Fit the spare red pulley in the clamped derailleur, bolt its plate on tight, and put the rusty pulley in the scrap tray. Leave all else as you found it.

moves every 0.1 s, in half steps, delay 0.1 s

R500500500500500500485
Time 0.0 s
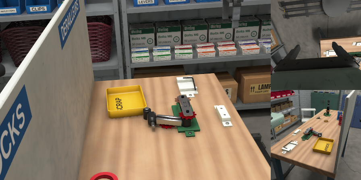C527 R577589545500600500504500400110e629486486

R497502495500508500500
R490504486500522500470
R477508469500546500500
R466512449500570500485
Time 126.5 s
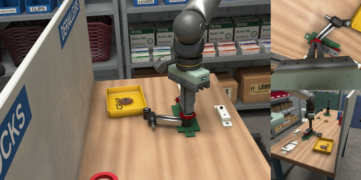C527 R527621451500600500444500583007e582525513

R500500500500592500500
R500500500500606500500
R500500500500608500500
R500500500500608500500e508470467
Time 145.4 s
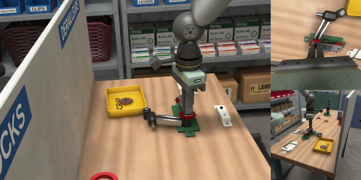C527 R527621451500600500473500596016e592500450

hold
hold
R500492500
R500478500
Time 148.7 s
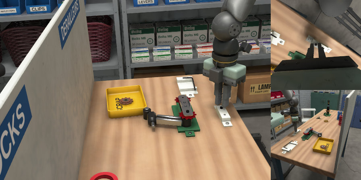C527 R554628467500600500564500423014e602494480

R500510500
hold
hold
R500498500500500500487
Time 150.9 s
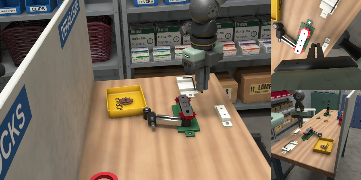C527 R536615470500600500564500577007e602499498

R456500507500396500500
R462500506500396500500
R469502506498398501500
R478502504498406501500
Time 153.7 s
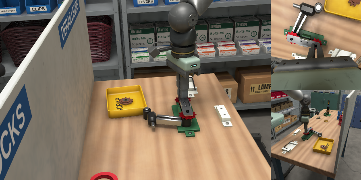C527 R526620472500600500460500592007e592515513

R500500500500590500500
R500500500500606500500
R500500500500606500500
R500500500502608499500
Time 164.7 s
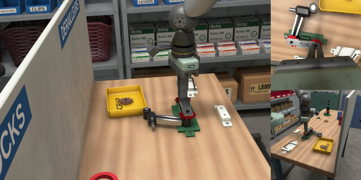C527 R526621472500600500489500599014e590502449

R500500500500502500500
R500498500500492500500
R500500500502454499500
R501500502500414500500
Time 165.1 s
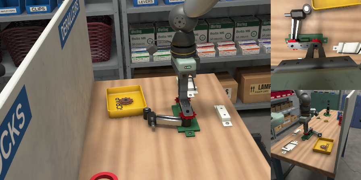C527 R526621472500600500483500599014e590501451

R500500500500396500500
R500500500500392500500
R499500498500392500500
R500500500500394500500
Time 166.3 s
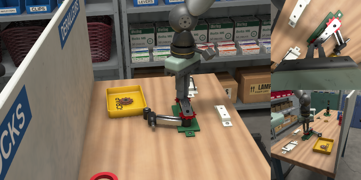C527 R526621472500600500449500414014e592499473

R500500500500394500500
R500500500500392500500
R500500500500392500500
R500500500500394500500
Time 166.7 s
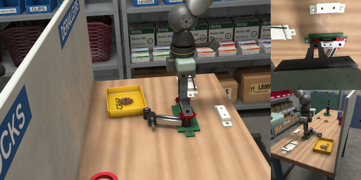C527 R526621472500600500529500404014e592500480

R502500499500394500500
R500502500500394500500e501510541
R500502500500394500500
R500500500500392500500
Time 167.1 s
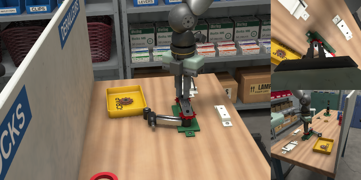C527 R526621472500600500594500465014e592502488

R500500500500392500500
R500500500498394501500
R500500500500394500500
R500500500500392500500
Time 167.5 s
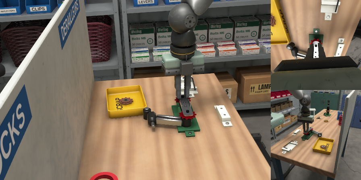C527 R526621472500600500593500536014e592505496

R500500500500392500500
R501500502500394500500
R500500500500394500500e498528546
R500502500500392500500
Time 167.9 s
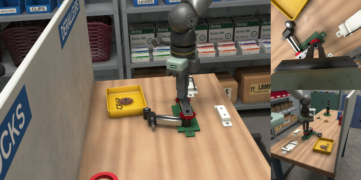C527 R526621472500600500527500596014e592510506

R500502500500392500500
R499500498500400500500
R500500500500440500500
R500500500500480500500
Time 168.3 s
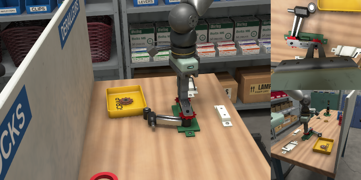C527 R526621472500600500463500593014e592515513

hold
R500500500500500500486
hold
hold
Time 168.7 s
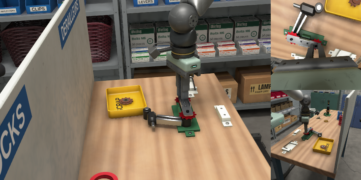C527 R526621472500600500459500591007e592515513

hold
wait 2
R500500500498546501500
R500500500498592501500
R502500499499606498500
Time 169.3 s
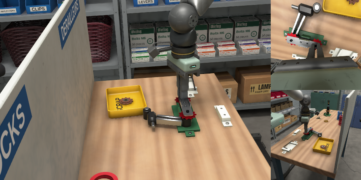C527 R526621472499600500483500599007e592513509

R502500499499608498500
R502500499500608500500
R502500499500608500500
R502500499499606498500e498484463
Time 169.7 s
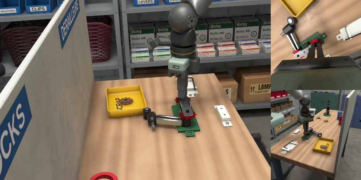C527 R526621472499600500569501573007e592507500

R500500500499606498500
R499500498499608498500
R499500498502608499500
R499500498502606499500
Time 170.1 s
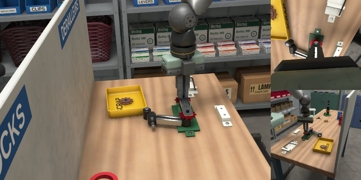C527 R526621472500600499600500509007e592503491

R499500498500606500500
R499500498500606500500
R499500498500606500500
R499500498500608500500e499494473
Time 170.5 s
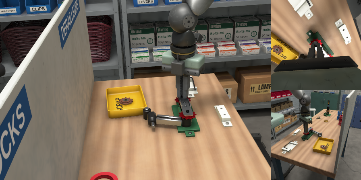C527 R526621472500600500575500433007e592501483

R499500498500608500500
R499500498500606500500
R499500498500606500500
R500500500500608500500
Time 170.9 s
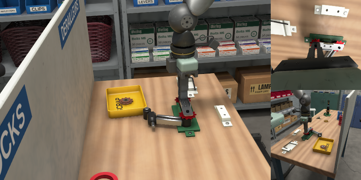C527 R526621472500600500502500400007e592500476

R498500501500608500500
R498500501500606500500
R500500500500606500500
R500500500501606502500
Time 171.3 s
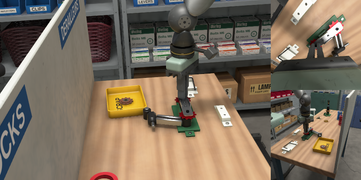C527 R526621472501600500421500439007e591499469

R500500500501608502500
R500500500500608500500
R500500500500606500500
R500500500500606500500
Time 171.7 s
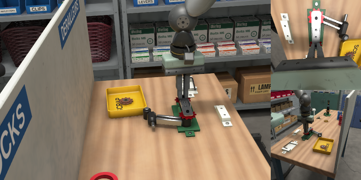C527 R526621472500600500400500507007e591500461

R500500500500606500500
R500500500500608500500
R500500500500608500500e497504472
R500500500500606500500
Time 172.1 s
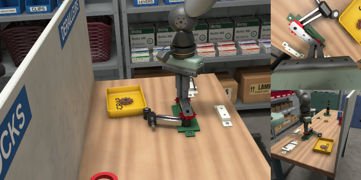C527 R526621472500600500437500578007e590501454

R500500500500600500510
R500500500500562500507
hold
R501500502499502498500
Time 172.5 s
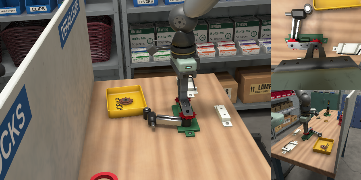C527 R526621472499600500490500600014e590501450

R500500500499492498500
R500502500500454500500
R500500500501414502500
R500500500500396500500
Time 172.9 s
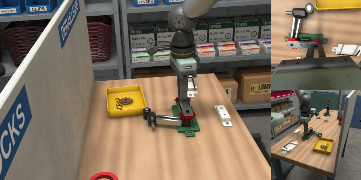C527 R526621472500600500467500594014e590501453

R500500500500392500500
R500500500500392500500
R502498499500392500500
R500500500500394500500
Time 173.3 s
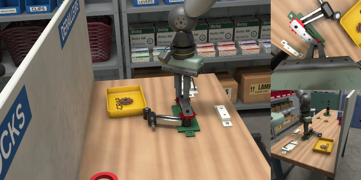C527 R526621472500600500408500539014e591500460

R500500500500394500500
R500500500500392500500e504498538
R500500500500394500500
R501500502500394500500
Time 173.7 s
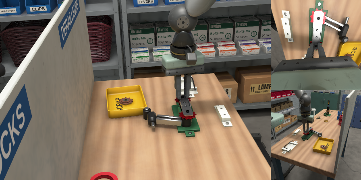C527 R526621472500600500409500459014e591499468

R500500500500392500500
R500500500500392500500
R500500500499394498500
R500500500499394498500
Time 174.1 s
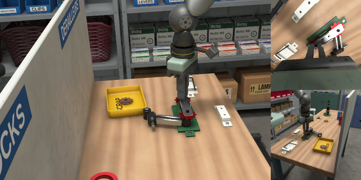C527 R526621472500600500468500405014e592500475

R500500500500394500500
R500500500500392500500
R500500500500392500500
R500500500500394500500e501508541
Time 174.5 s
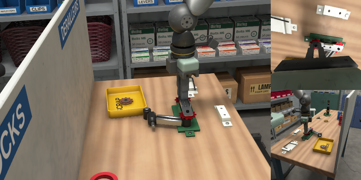C527 R526621472500600500548500412014e592501482

R502500499500394500500
R500500500498392501500
R500502500500392500500
R500502500500394500500
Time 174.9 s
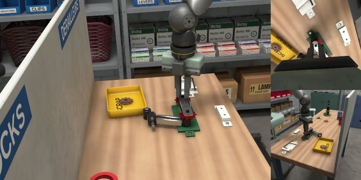C527 R526621472500600500597500476014e592503491

R500500500500394500500
R500500500500392500500
R500500500500392500500
R500500500500394500500
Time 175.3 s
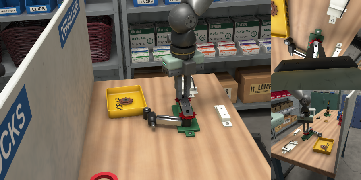C527 R526621472500600500584500555014e592506499

R500500500500394500500
R500500500500392500500e500528546
R500500500500392500500
R500500500500394500500
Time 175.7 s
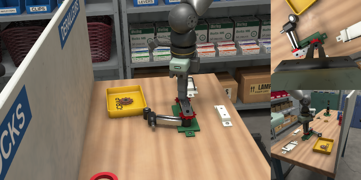C527 R526621472500600500506500600014e592512508

R500500500500402500500
R501502502500438500500
R500502500
hold
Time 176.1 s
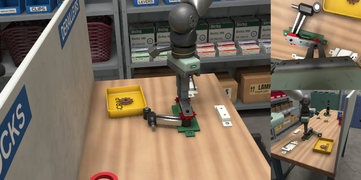C527 R526621472500600500460500592014e592516513

R500500500500500500486
hold
hold
hold
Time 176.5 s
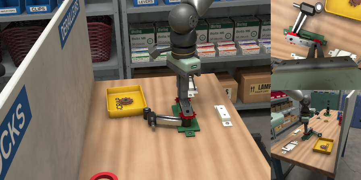C527 R526621472500600500459500591007e592516513

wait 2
R500500500500546500500
R500500500500592500500
R500500500500608500500
R500500500500608500500
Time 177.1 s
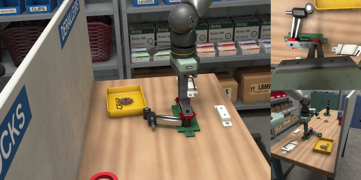C527 R526621472500600500514500599007e592511507

R500500500500606500500
R500500500500606500500e501480465
R500500500500608500500
R500500500500608500500
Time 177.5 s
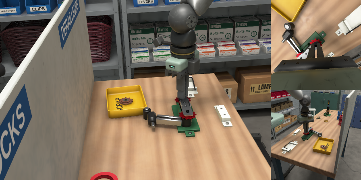C527 R526621472500600500582500557007e592506499

R500500500500606500500
R500500500500606500500
R500500500500606500500
R500500500500606500500
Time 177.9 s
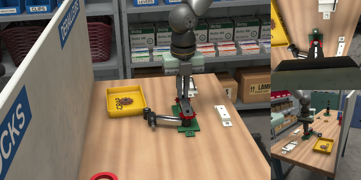C527 R526621472500600500599500489007e592503490

R500500500500608500500
R500500500499608498500
R500500500499606498500
R500500500500606500500
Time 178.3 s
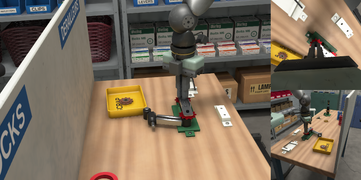C527 R526621472500600500551500414007e592501481

R500500500500608500500e499496471
R500500500500608500500
R500500500500606500500
R500500500500606500500
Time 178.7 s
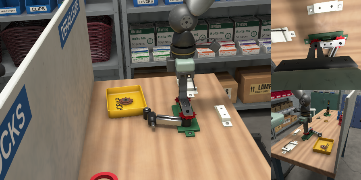C527 R526621472500600500481500402007e592500474

R500500500500608500500
R500500500499608498500
R500500500499606498500
R500500500500606500500
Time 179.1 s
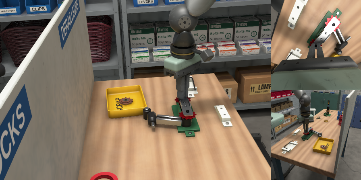C527 R526621472500600499415500447007e591499467

R500500500502608499500
R500500500502608499500
R500500500500606500500e497502474
R500500500500606500500
